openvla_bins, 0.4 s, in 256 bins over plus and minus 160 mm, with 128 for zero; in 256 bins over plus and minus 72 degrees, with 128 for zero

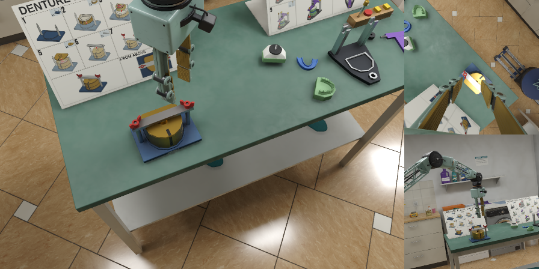R -59 -118 752, 0 48 88, -48 77 -42, 60. Camera 832, 1 -49 -87

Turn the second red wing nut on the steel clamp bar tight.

118 129 100 128 128 128 86
